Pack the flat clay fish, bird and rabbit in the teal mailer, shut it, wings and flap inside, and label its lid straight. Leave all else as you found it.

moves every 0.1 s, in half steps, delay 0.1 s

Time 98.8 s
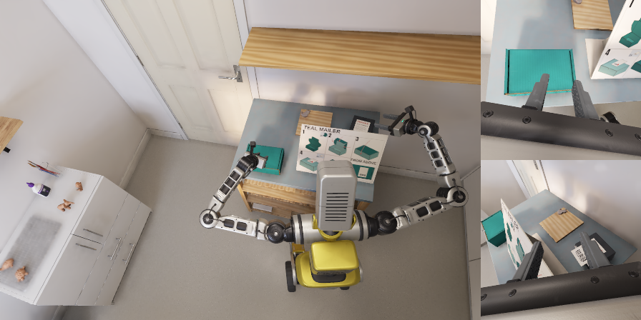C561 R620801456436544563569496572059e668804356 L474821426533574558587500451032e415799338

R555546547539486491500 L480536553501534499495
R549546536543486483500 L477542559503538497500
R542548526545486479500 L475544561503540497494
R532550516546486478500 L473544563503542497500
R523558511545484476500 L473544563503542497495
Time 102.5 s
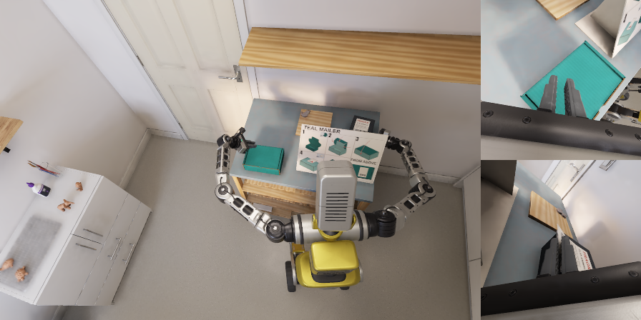C561 R613854470418513556524419554000e656833369 L461842456566571526537500407013e429805370

hold
hold
R503494503
R504484507
R507464515
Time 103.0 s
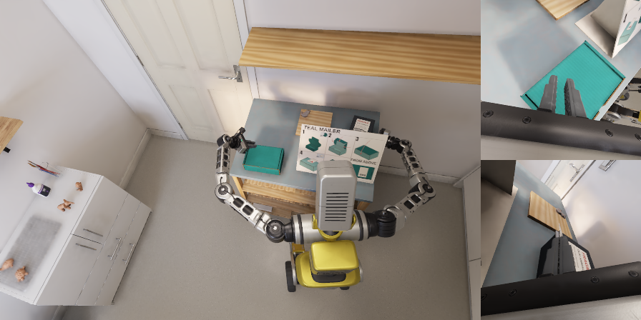C561 R613854471418513556524419554000e656832369 L461842456566571526537500407013e429805370

R510448521
R513438527
R520438528
R541448512
R563460491
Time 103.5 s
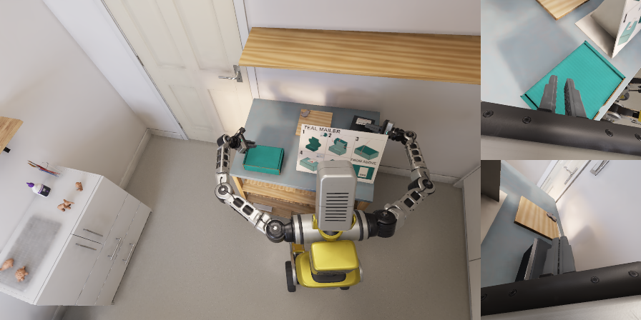C561 R617839477418513556524419554000e654826375 L461842456566571526537500407013e429805370

R576468478e517474488
R572466474
R535444484
R493418496501498501500
R462406502
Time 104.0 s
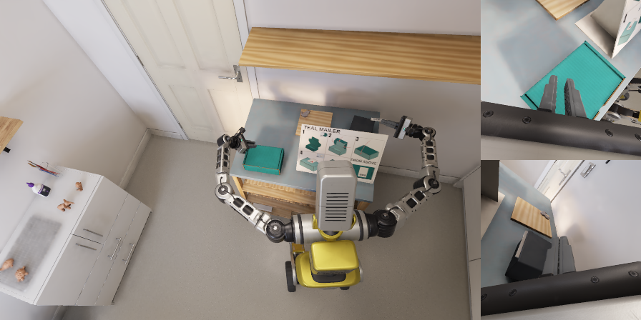C561 R632826472418513556524419554000e658818372 L461842456566571526537500407013e429805370

R448408505500496503500
R436414503502494504500
R428420500503494503500
R422428495501494501500
R416434492500494503500
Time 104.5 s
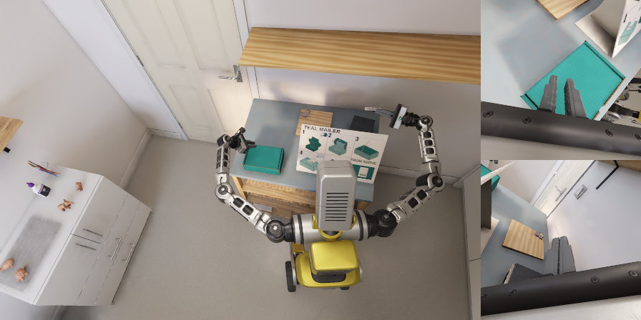C561 R615802473415510552523419554000e657812374 L461842456566571526537500407013e429805370

R411442492500492503500e489478517
R406450491500492503500e486478520
R402458487502492504500e485484522
R401464485502492504500
R399470484500492503500
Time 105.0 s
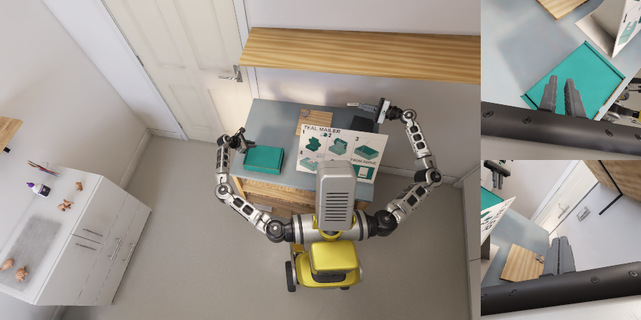C561 R590788470411508545521419555000e654807379 L461842456566571526537500407013e429805370

R398478483500492503500
R396484481503492503500
R395490480501492501500
R396496478500492503500e469490526
R396502478500492503500e468492525
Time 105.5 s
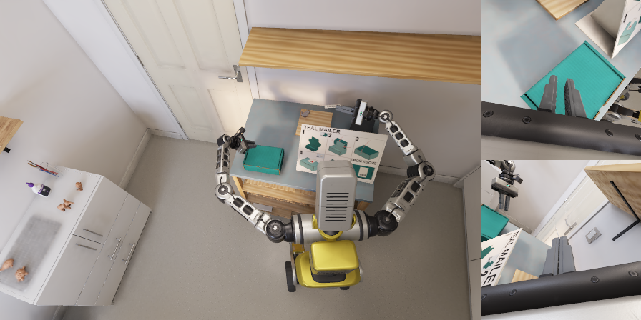C561 R561783465408506539518420556000e646805386 L461842456566571526537500407013e429805370

R398508477500494503500e464494526 Le499498499
R396514476500494503500e462498528
R398518474e458496526
R399526476500496503500e455500527
R402530475
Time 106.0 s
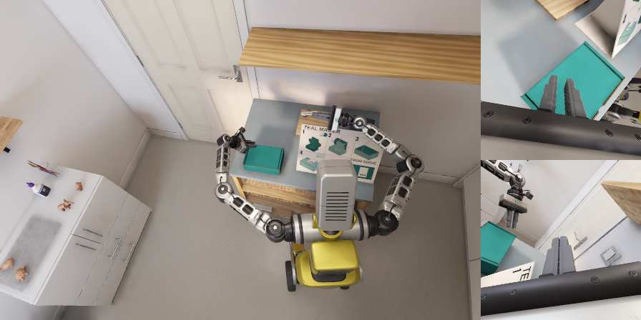C561 R533787458406504534517420557000e635804394 L461842456566571526537500407013e429805370

R406530474501498501500
R407542472501500501500
R409548474
R412552474500502503500
R417556474500504503500
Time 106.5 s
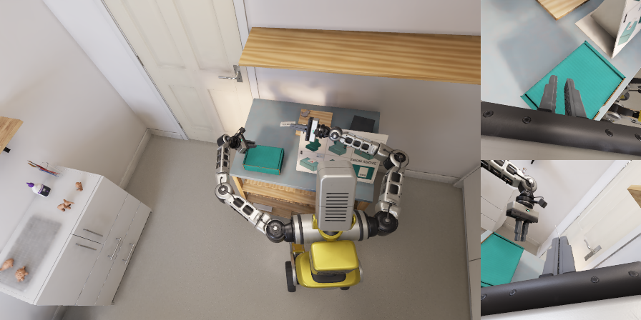C561 R507798451406502533518420557000e621803400 L461842456566571526537500407013e429805370

R423564474500506500500
R429570473500508500500
R436578475501510501500e438500510
R443582476501512501500e434514509
R451586479499514501500e436522506
